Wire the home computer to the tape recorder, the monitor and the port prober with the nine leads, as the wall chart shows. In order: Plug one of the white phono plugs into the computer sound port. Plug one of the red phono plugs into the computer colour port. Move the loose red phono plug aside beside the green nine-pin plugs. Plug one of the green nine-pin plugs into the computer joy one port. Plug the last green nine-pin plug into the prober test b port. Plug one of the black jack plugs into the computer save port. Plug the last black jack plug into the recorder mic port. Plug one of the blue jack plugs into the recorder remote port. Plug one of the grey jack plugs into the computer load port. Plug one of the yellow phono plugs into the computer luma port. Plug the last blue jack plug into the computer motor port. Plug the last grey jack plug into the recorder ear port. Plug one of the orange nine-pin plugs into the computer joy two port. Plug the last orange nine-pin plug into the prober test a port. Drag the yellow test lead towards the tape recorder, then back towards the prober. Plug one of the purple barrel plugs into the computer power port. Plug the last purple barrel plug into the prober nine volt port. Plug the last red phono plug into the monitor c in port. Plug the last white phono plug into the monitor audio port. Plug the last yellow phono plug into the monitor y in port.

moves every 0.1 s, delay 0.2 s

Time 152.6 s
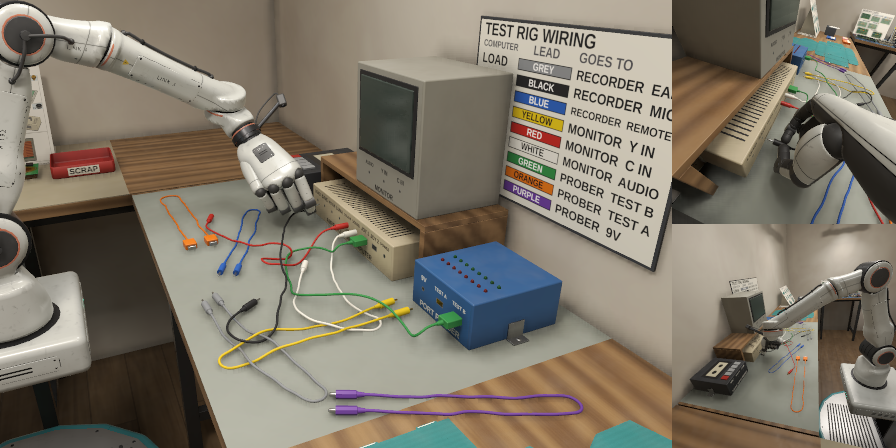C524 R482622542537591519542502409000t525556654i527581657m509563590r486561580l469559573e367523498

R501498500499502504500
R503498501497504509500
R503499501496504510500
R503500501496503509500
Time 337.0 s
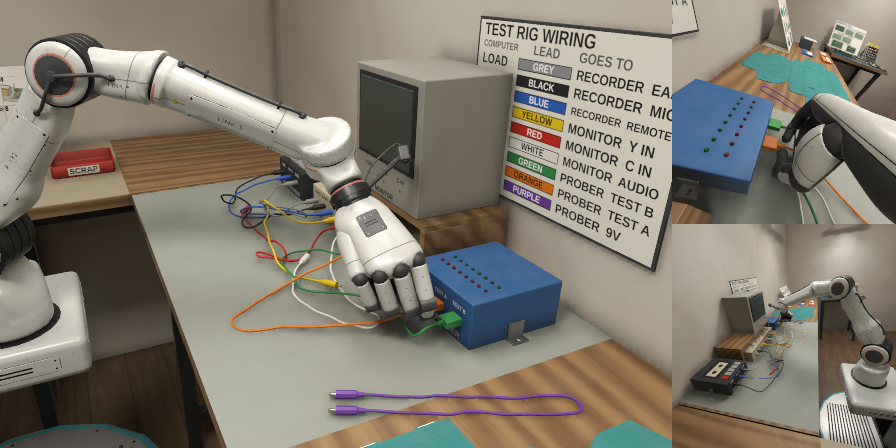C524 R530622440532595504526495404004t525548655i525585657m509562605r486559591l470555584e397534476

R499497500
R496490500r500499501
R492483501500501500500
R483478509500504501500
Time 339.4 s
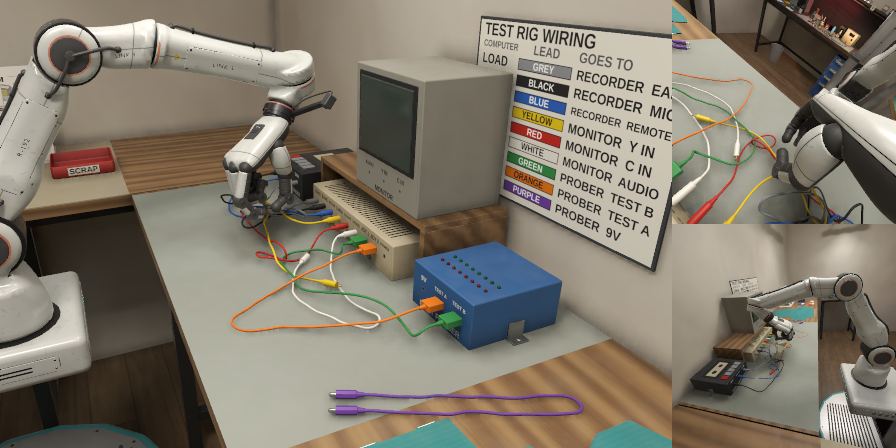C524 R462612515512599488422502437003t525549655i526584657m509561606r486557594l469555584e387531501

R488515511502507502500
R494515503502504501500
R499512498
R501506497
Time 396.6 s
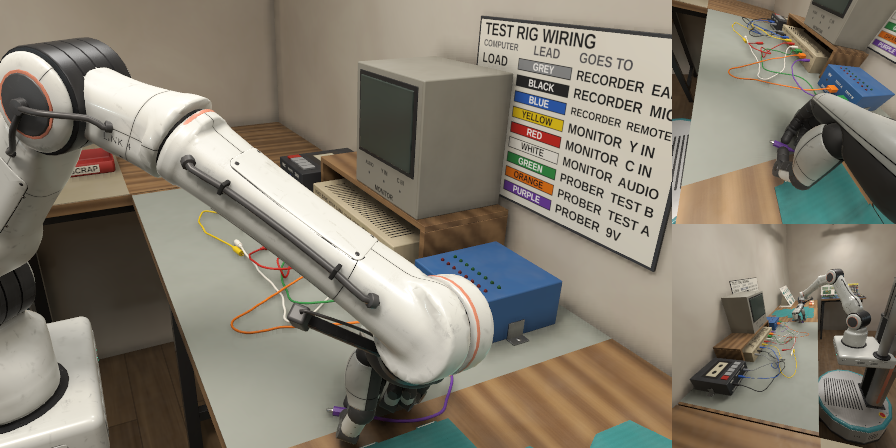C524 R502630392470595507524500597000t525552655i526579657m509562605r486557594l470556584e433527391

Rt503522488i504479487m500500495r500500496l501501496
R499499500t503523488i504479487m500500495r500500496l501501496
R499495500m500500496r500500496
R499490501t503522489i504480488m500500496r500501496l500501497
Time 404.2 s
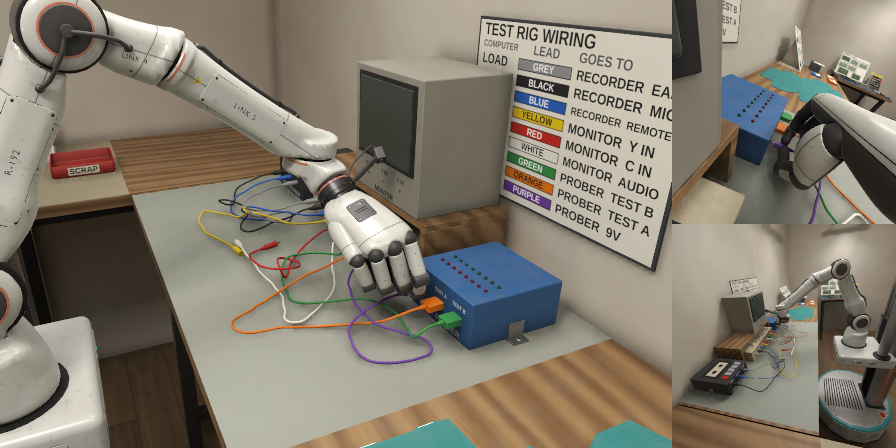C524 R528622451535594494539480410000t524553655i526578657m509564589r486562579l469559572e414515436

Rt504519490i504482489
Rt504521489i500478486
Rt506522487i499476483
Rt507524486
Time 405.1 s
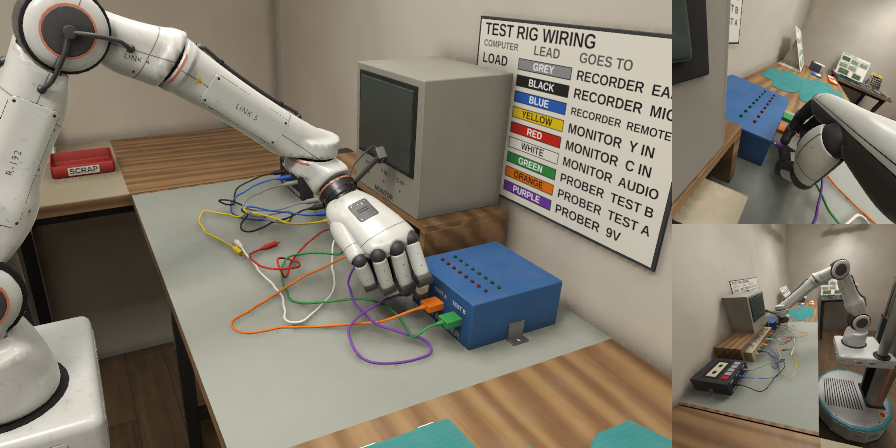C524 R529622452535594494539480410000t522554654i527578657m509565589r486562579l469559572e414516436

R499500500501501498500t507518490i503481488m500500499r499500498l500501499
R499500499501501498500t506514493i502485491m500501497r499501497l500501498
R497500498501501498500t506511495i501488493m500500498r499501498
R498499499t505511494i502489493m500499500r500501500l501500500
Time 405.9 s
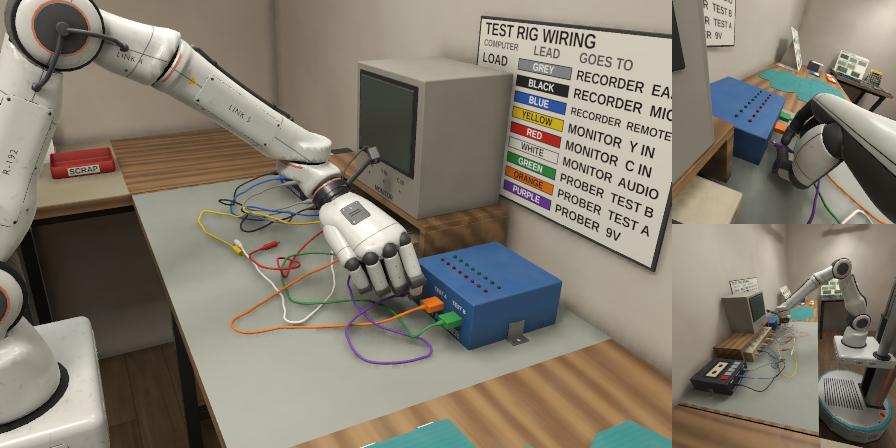C524 R527622451538592495537479410000t526553655i526578657m509564587r486562578l468560571e412515436

hold
Rt501512494r500499501l501499501
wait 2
R500500499
R500501499
R500501499
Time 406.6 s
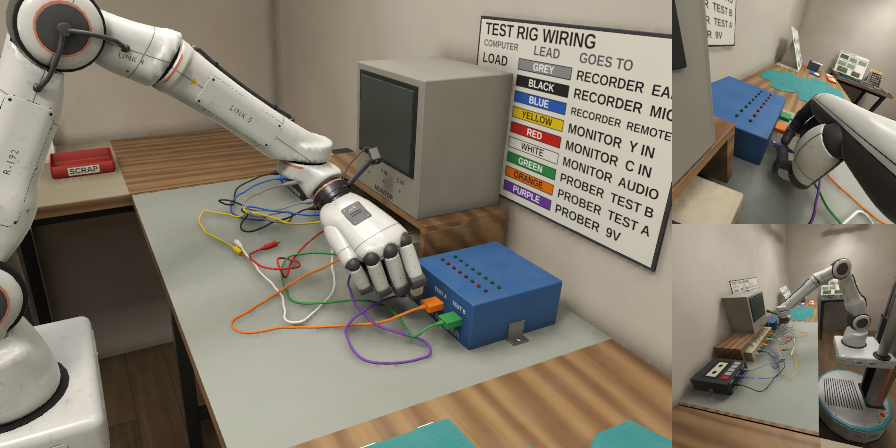C524 R527622451538592495537479410000t527553655i526578657m509564588r486561579l469559572e413515436

hold
R501499500
R502499501
hold
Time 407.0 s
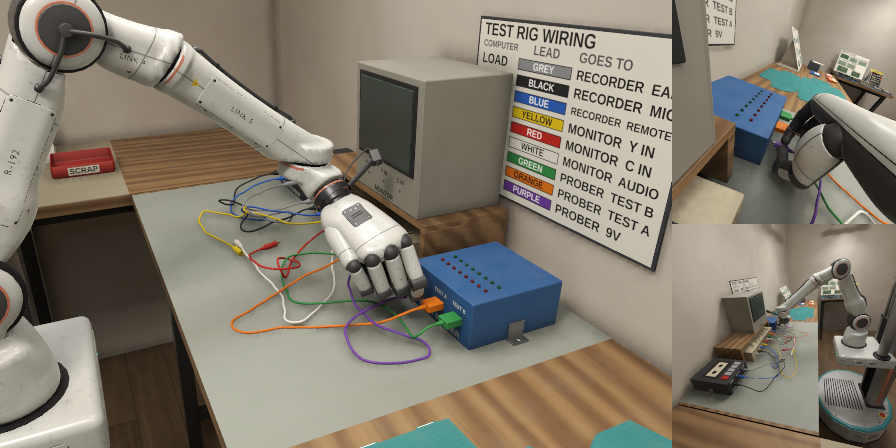C524 R528623451538592495537479410000t527553655i526578657m509564588r486561579l469559572e413515436

R501499500t501513493i502488493m500500501
Ri502489494
R502498500i502488493
Rt502516492i503486492
R502497500t502518490i503483490
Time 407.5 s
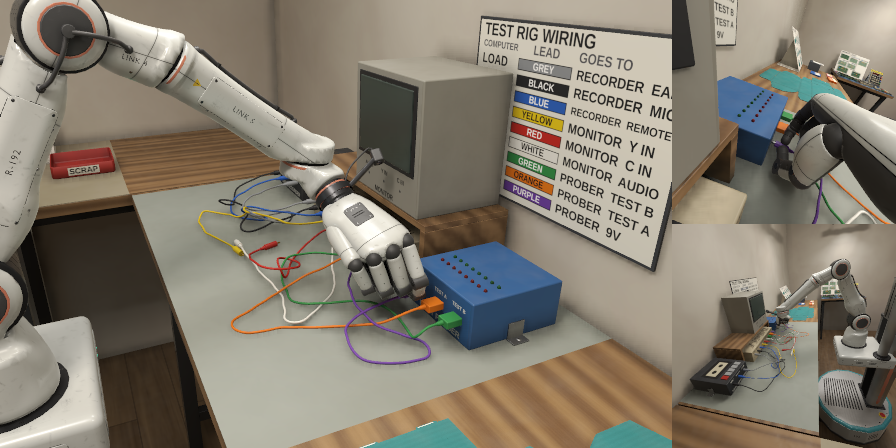C524 R528623452538592495537479410000t526553655i526578657m509564589r486561579l469559572e414516436

R502497500t503521488i504481488
R503497501t503522487i502478486
Rt505525485i502476483
hold
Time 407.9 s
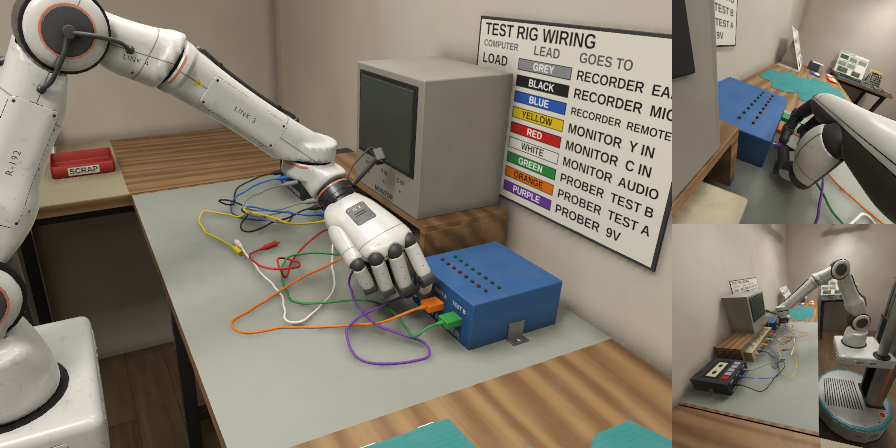C524 R529622452538592495537479410000t523554655i527578657m509564589r486561579l469559572e414516436

hold
Ri505477484
hold
hold
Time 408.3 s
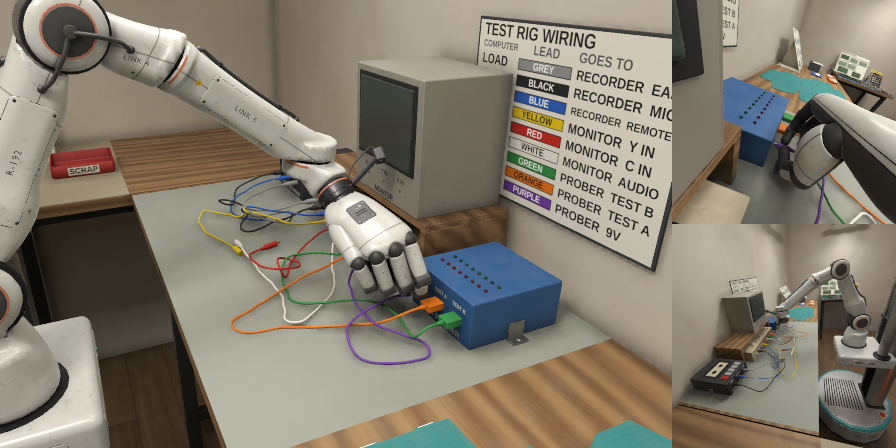C524 R529622452538592495538479410000t523554655i526578657m509564589r486561579l469559572e414516436

R496498498
R493498496
R496499497500499500500
R500500499499498502500t505523486i504478485
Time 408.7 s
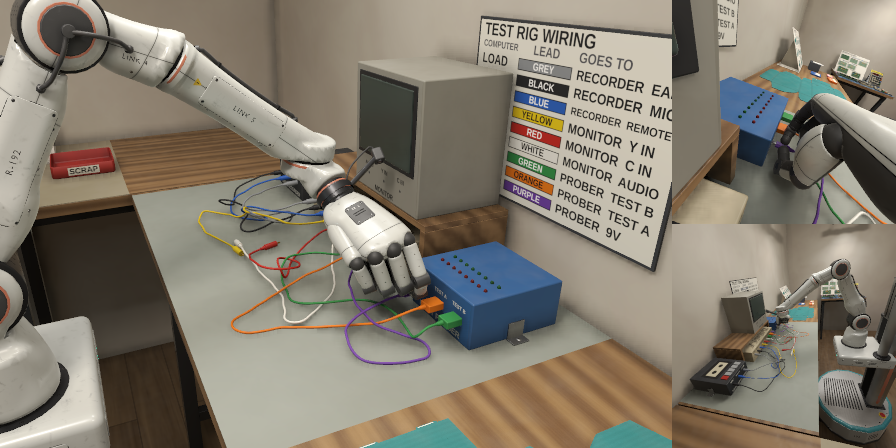C524 R528622451538592495538479410000t524554655i526578657m509564589r486561579l469559572e413515436

R499501499t505519489i504482488m500501498r500501499l500501499
R497500498500499502500t504515492i502486491m500501497r499502498l500501498
R498500498500499501500t503511494i502489494l500501499
R501499499m500499500l501500500
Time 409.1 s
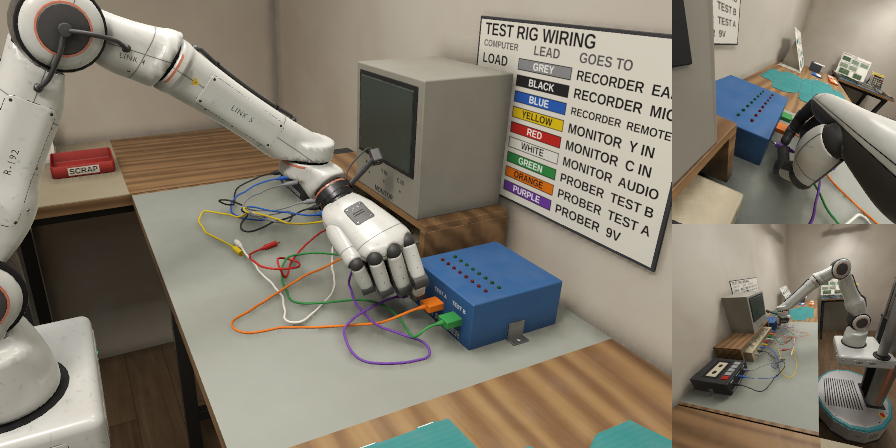C524 R527622451537593495540479411000t525553655i526578657m509565588r486562579l468560571e413515436

Rm500499502r500499501l501499501
R500499500
R499499500
hold
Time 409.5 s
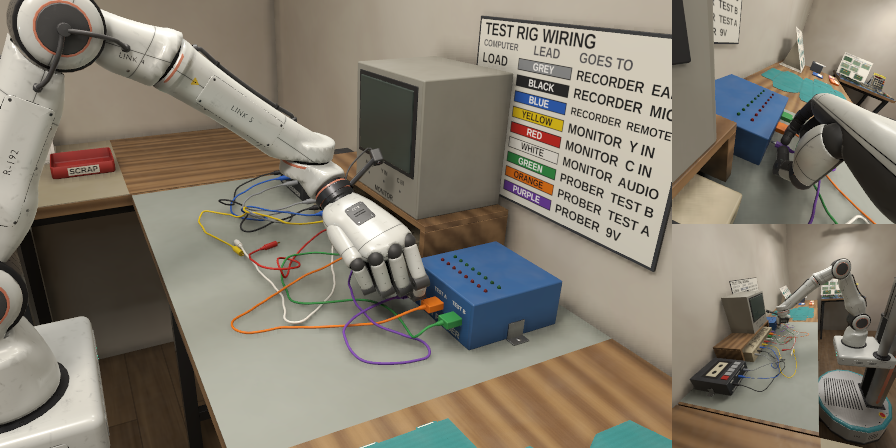C524 R528622451536593495540479411000t525553655i526578657m509564588r485561579l468559571e413515435

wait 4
R500499500
R501498500
R501498501
R501499500
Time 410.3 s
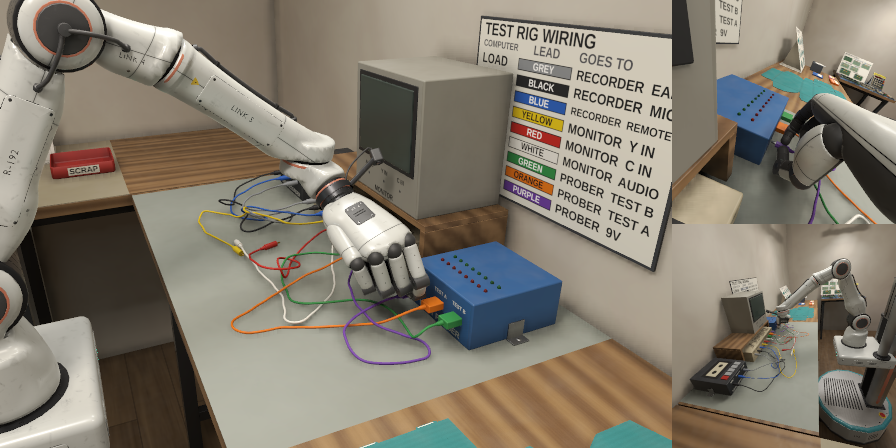C524 R528622451536593495540479411000t525553655i526578657m509564588r485561579l468559571e413515436

R502500501
R503499500
R503499501t503513493i502488493m500500501l501500501
R503499501t504516492i503486492
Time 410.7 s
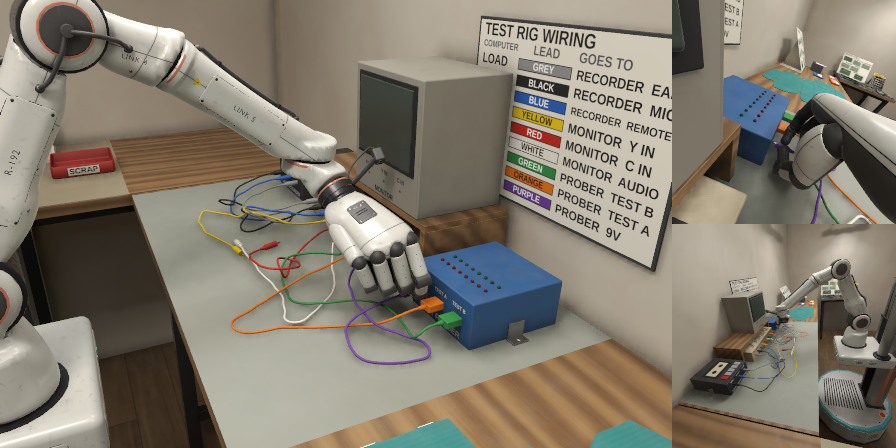C524 R529622452536593495540479411000t525553655i526578657m509564588r485561579l468559571e414516436

Rt504518490i503484490
Rt504521488i504481488
Rt504522487i501477484
Rt506524486i499475482
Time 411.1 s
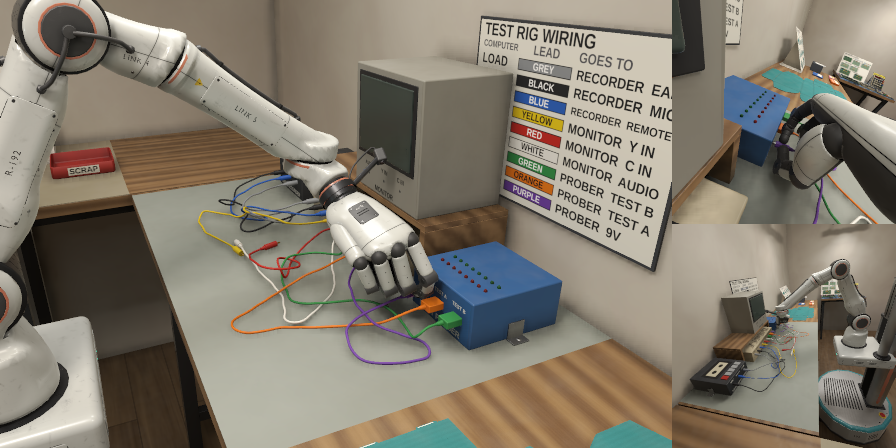C524 R529622451536593495540480411000t524554654i533579658m509564589r485561579l468559572e414516436

Rt507522487i503477485
Rt507519490i504481489m500501498r500501499l500501499
Rt506514492i503485491m500501497r500501498l500501498
Rt506511494i502489494l500501499
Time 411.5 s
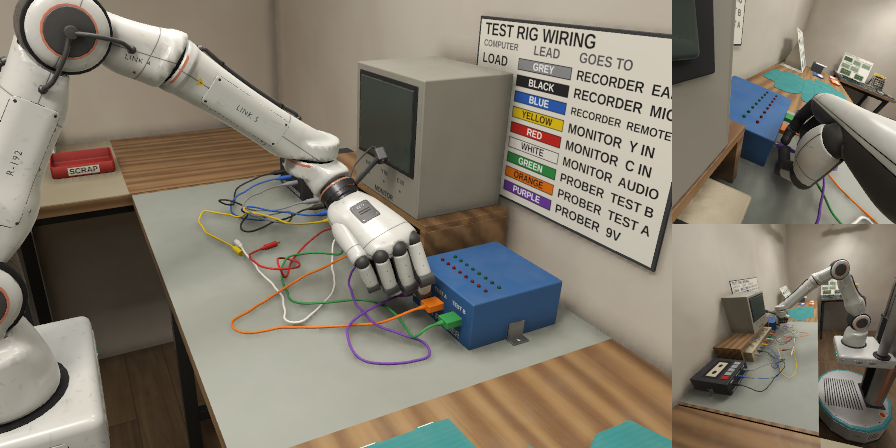C524 R530622452536593495540479411000t523554655i526578657m509564589r485562579l468560572e414516436

Rt506514492i503486492m500499500r499500500l501500500
R501499500t505517491i502484490m500499502r500500501l501499501
R501498500t505520489i504482489
R502497502t504522487i502478485
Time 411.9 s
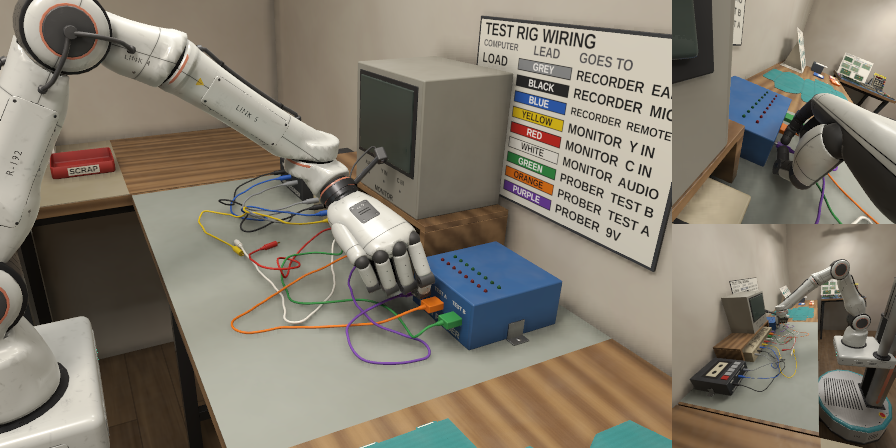C524 R530622452536593495540479411000t526554655i529578657m509564587r485562578l468560571e414516436

R502497503t505525485i503476484r500499500l501500501
Rt506525485i505477485
hold
hold
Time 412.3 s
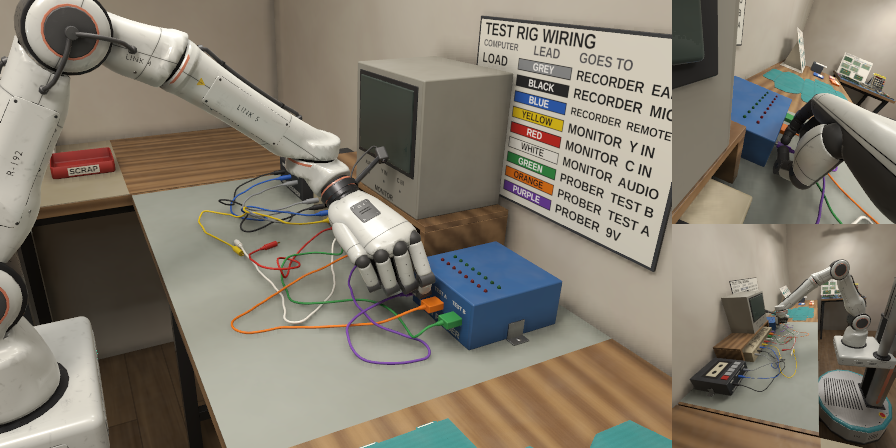C524 R530622452536593495540479411000t525554655i526578657m509564588r486561579l468560572e414516436

R502497501
hold
R503496501
R503495502
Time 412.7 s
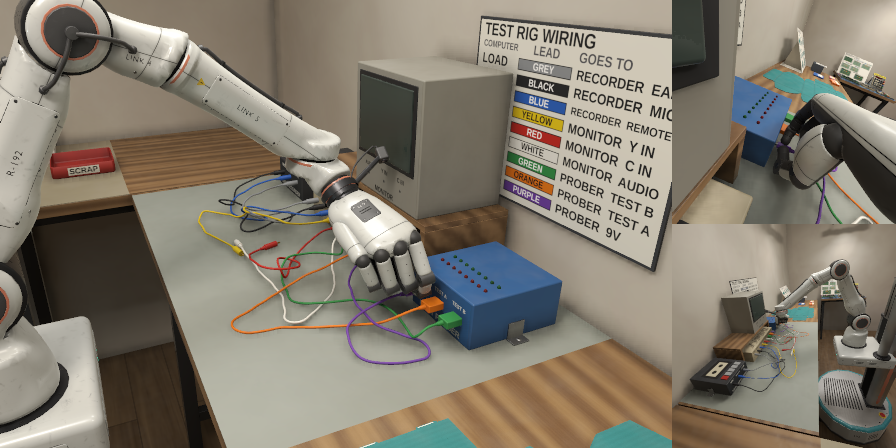C524 R530622452536593495540479411000t525554655i526578657m509564588r486561579l468560572e415516436

hold
R503496501
hold
hold
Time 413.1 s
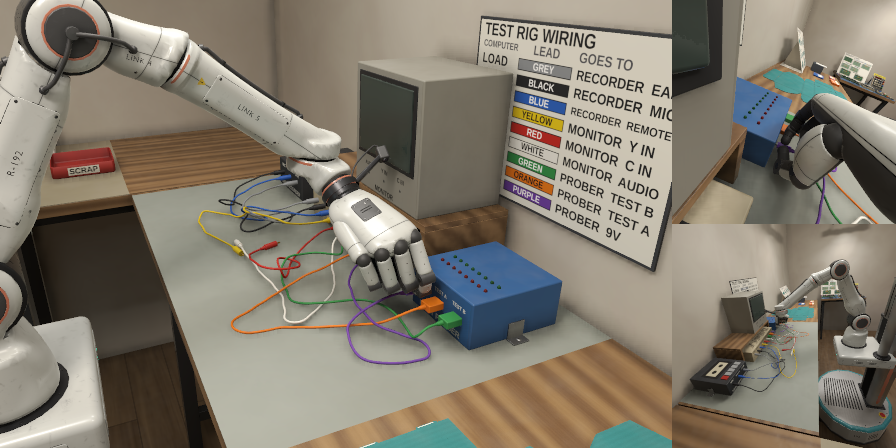C524 R530622452535593495540479411000t524554655i526578657m509564588r486561579l468560572e415516437

Rt505519489i504482489
Rt501507497i501493497
Rt500499500i500501500
hold
Rt501498500i500502500
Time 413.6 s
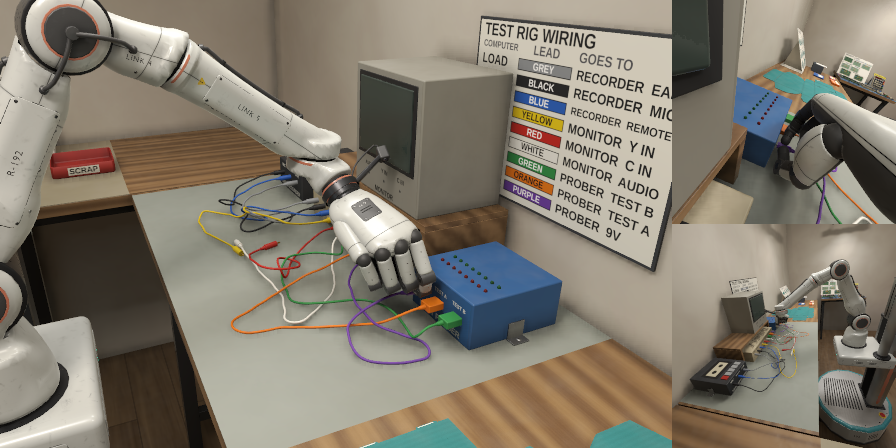C524 R530621453536593495540479411000t524553655i526578657m509564588r486561579l468560572e415516436

Rt501497500i500502500
Rt500496500i499505500m500499502r500499501l500499501
Rt500498499m500499508r500498506l501498505
Ri500502499m500497510r500498505l501498504
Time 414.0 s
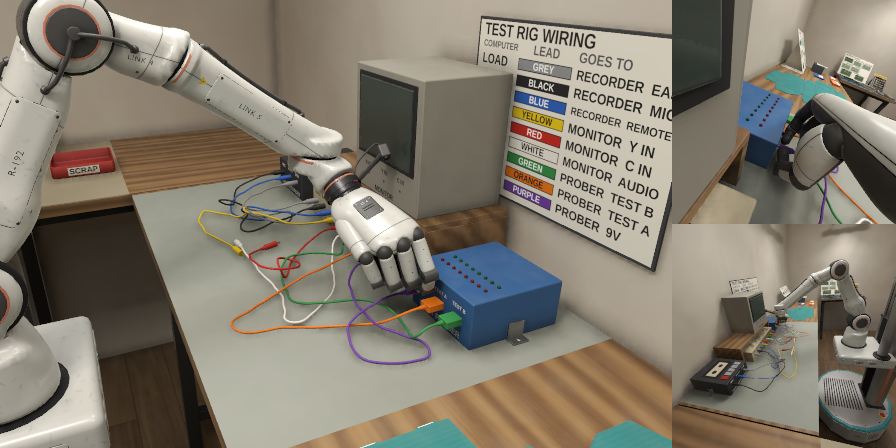C524 R531621453536593495541479411001t525550655i526581657m509564588r486561579l468559572e415516437

Rm500498510r500498509l501498507
Rm499500507r500500506l501499505
R495499497502500500500m499502505r500500505l500500504
R490500495503500500500m500500503r500500503l501500502
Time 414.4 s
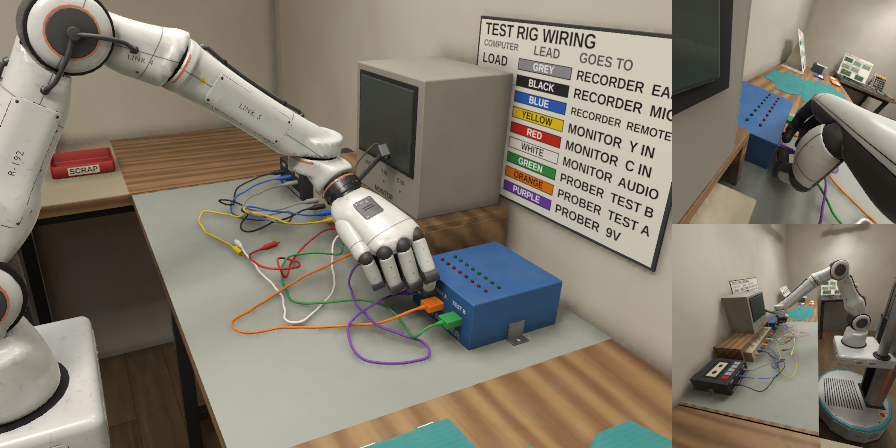C524 R531621453536593495541479411002t524549654i526584657m509561599r486558586l469557578e415516437

R488501494504500500500m500500503l501500502
R488502494504500501500r500499502l501500502
R489502494505500501500r500499502l500500502
R489502494504500501500l500499502
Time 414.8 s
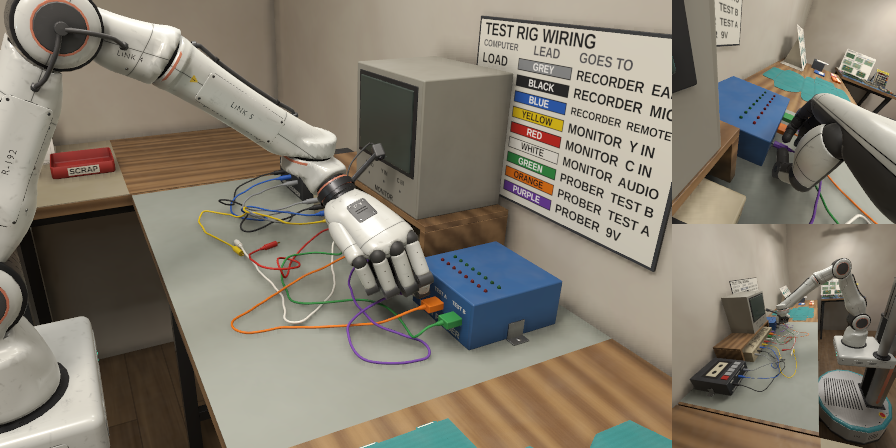C524 R527622451536593499540484410003t524549654i526584657m509561605r486558592l470556583e411514434

R493501495
R498500498501500500500
hold
hold
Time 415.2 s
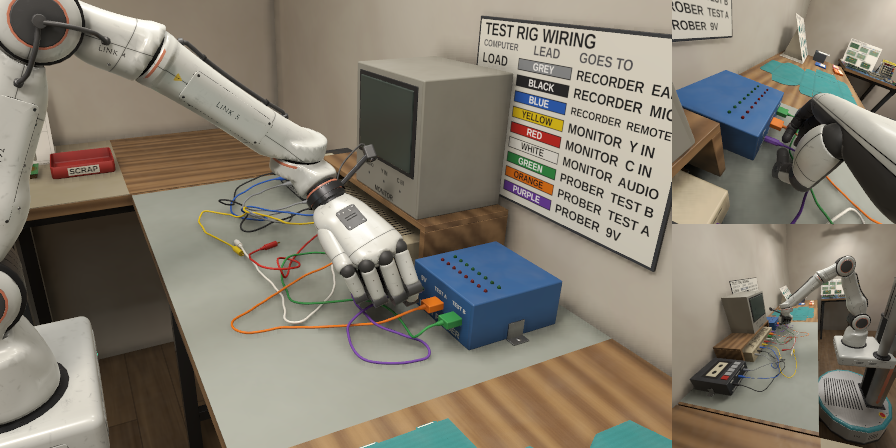C524 R524623450535594503541488409003t524549654i526584657m509562605r486557594l469555585e408512432

hold
Rt500505500i500495500
R500500498
Ri500495500
R500499499t500503501i501495500
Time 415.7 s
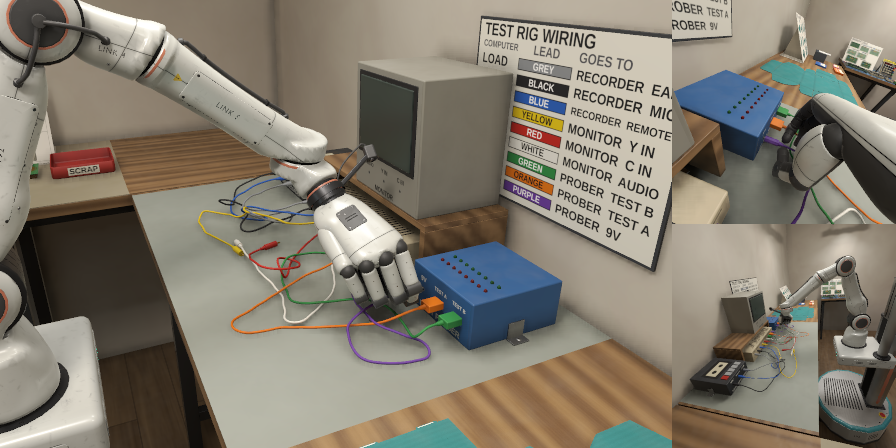C524 R524623450535594504541488409000t524553654i526581657m509562605r486557594l469555585e408512432

Ri501495500
Rt500499500i500498500
R501498501t501507496i501492495m500500498r500500498l501500498
R503498502t502515492i503484491m500500495r500500496l501501496
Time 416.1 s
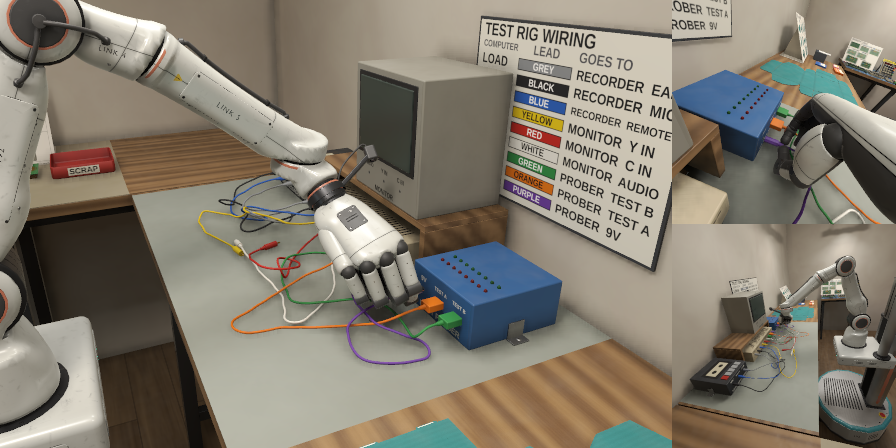C524 R524623450535594504541488409000t524554655i526578658m509562605r486557594l469555585e408512431

R504498503t503521489i504480487r500500496
R506498503m500500495r500500496l501501496
R507498504m500500496r500500496l501501497
R509498505i503481488m500500496r500501496l501501497
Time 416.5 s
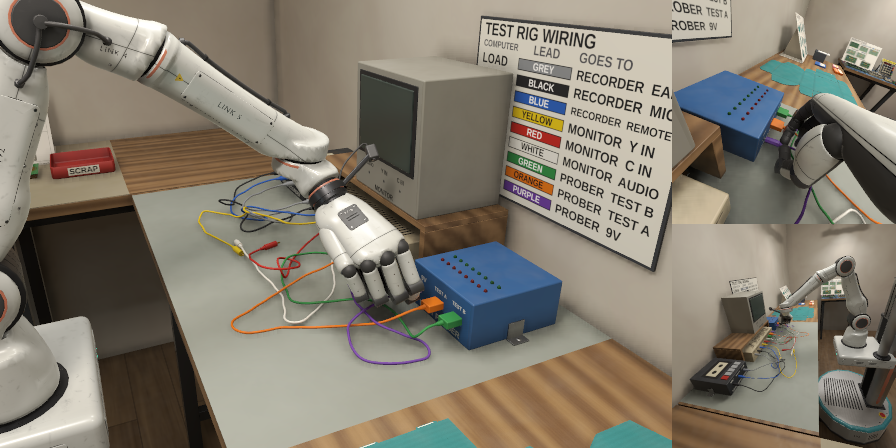C524 R525622450535594503540488409000t523557653i527576656m509562600r486557589l470556580e409513432

R510498506m500500496r500501496l500501497
R510499507m500500496r500501496l500501497
R510499508m500500496r499501496l500501497
R510498508m500501496r499501497l500501497
